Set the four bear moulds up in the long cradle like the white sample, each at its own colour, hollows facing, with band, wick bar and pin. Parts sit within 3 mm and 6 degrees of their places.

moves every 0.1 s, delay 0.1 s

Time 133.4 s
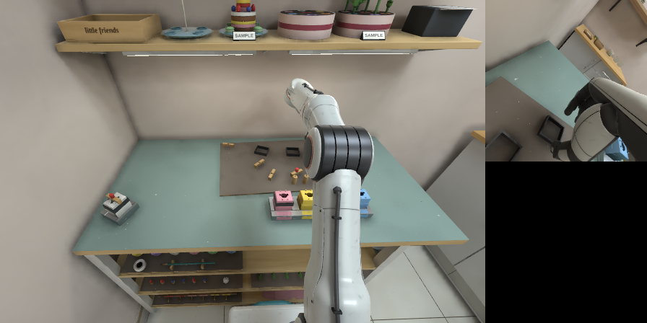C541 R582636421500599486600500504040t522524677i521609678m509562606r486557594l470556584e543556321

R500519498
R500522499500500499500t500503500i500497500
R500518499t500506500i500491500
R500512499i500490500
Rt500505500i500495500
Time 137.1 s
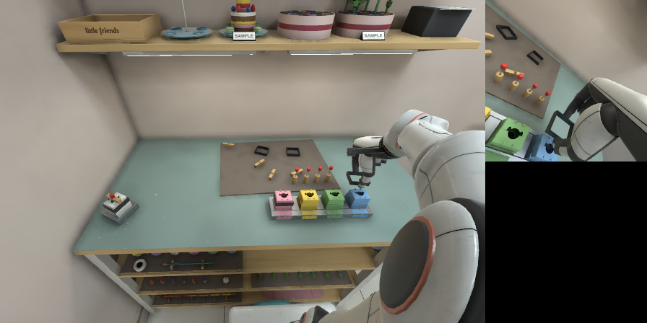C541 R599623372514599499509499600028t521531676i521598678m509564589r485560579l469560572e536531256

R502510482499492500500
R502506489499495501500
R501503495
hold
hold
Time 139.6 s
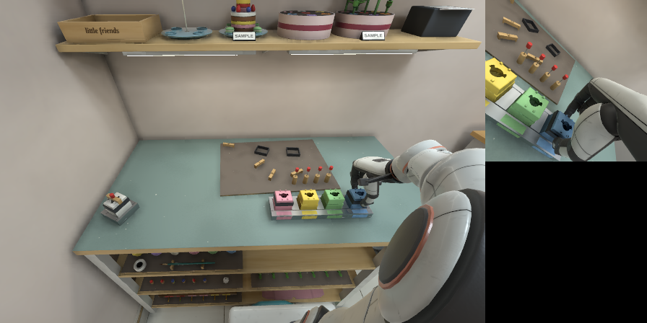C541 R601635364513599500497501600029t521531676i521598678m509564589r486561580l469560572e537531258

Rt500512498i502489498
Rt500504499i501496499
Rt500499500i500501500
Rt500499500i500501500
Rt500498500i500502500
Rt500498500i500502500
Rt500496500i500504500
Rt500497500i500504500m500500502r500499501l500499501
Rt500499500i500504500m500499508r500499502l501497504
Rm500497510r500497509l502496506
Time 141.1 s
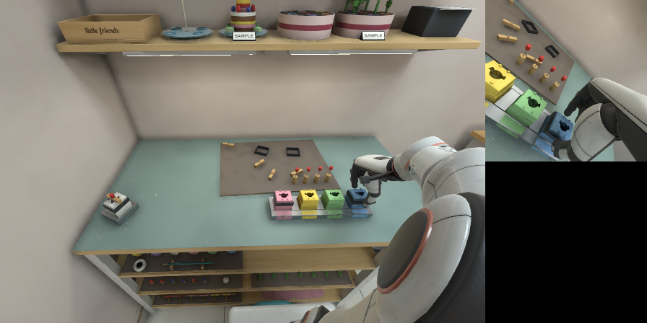C541 R601633364513599500497501600037t521526676i521607678m509562604r486556589l469556580e537531257

R497474506r500500503l501500502
R493473513500500501500r500501502l501500502
R485479529500501502500r500501502l501500502
R477486545500502503500l500500502
R473494555500502504500
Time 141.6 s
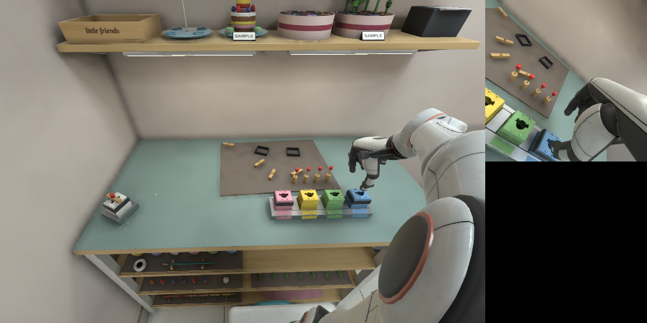C541 R596620374510599499498501600039t521524676i521608678m508562605r486557593l470556583e537531257

R472499556501502504500
R470504557501502504500
R470506556502502503500
R470510556503502503500
R469514556503502503500
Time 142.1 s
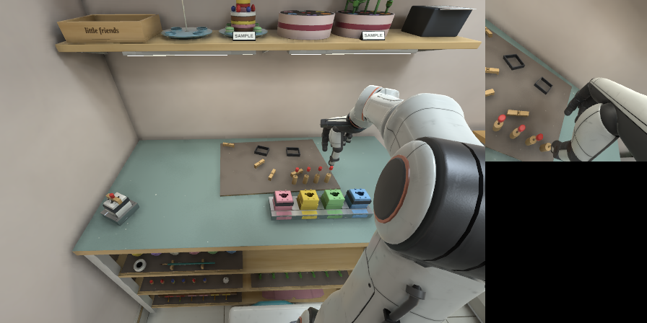C541 R579621404504600498502502600040t521524676i521608678m508562605r486557594l469556584e545533275

R470518555502502503500
R470521553502502502500
R472522549
R474520544503501501500
R481515531
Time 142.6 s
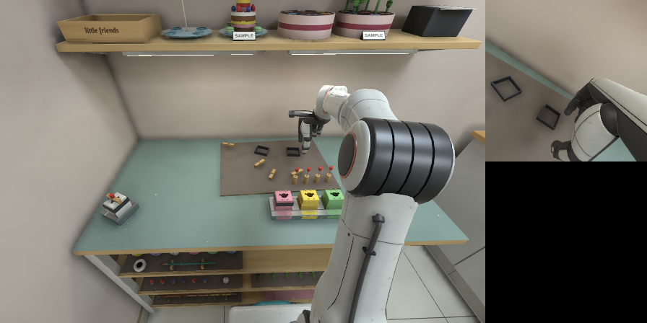C541 R563632432500600498505502600040t521524676i521609678m508562605r486557594l469556584e547541299

R489509518
R496504508
hold
hold
hold
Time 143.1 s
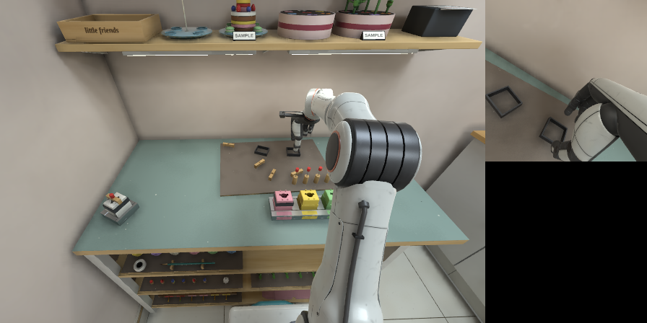C541 R558636440500600500505500600040t521524676i521609678m508562605r486557594l469556584e547546307

hold
hold
hold
R501498499
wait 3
R500504498500501500500
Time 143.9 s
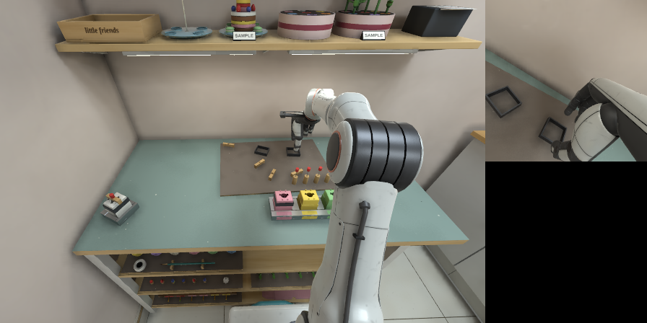C541 R559636440500600500505500600040t521524676i521609678m508562605r486557594l469556584e547545307

R500511498
R500518499
R500521499t500504500i500498500
R500518499t500506500i500492500
R500512499i500490500
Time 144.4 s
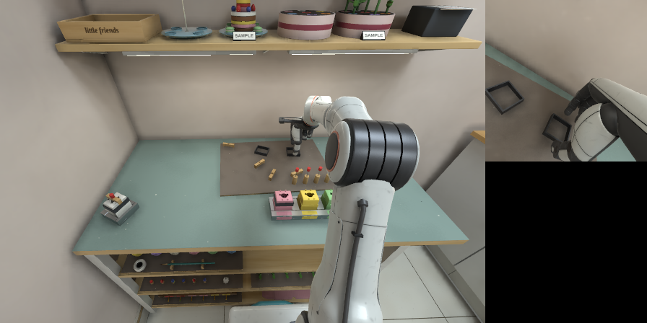C541 R559643439500600500506500600039t521525676i521608678m508562605r486557594l469556584e547546309

R500505499t500505500i500496500
Rt500504500i500496500
Rt500499500i499500500
Rt501504499i501494499m500500499r500500499l501500499
Rt501510498i501488498m501500496r500500496l501501496
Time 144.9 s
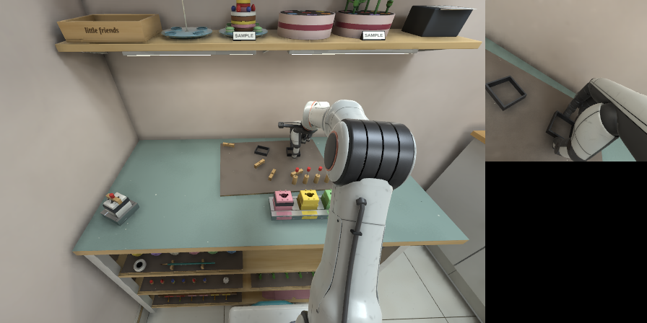C541 R559647439500600500506500600029t521531677i522602678m508562605r486557594l469556584e547547309

Rt501514497i501485497m500500495
Rm500500495r500500496l501501496
Rt501515497i502486497m500500495r500500496l501501497
R500498499t501514498m500500496r500500496l501501497
R500494499m500500496r500501496l500501497
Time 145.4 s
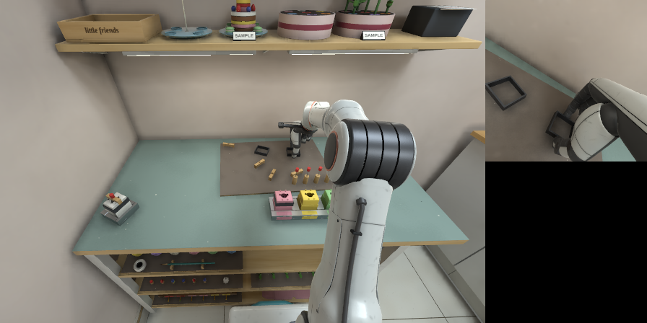C541 R559647439500600500506500600027t521532676i521599678m509562598r486557589l470557579e547547309

R501488498m500500496r500501496l500501497
R502478493
R504470484500499500500i501486497m500500496r499501496l500501497
R508465469
R512466456500498500500m500501497r499501497l500501498
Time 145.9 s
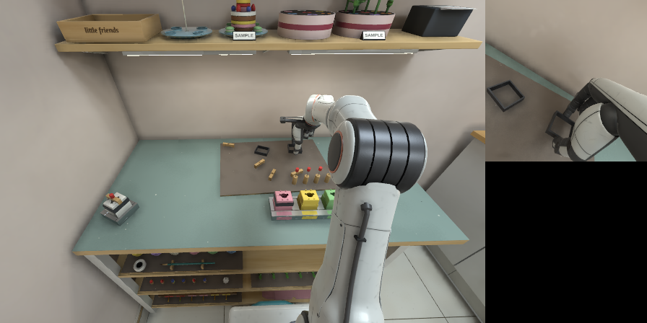C541 R560638436500600500506500600027t521532676i522599678m509562593r486558583l470559575e547544304

R514469448499497501500
R514474445499497501500m500502498r500502498l500500499
R514479443498497501500
R514484443498497500500
R515490442498497500500
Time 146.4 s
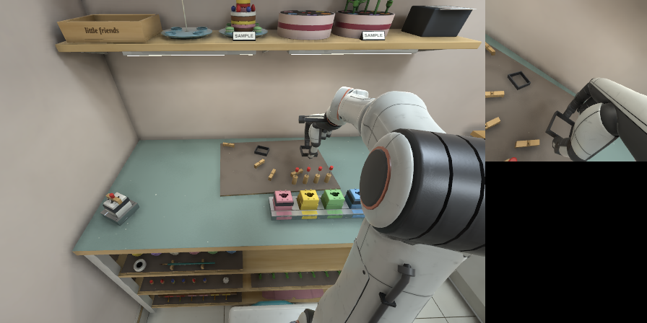C541 R567623409499600501502499600028t521532676i521599678m509564589r486560580l469560572e545533279

R514495440498497500500
R514502440498497500500
R514508442
R513513447498498500500
R510514454
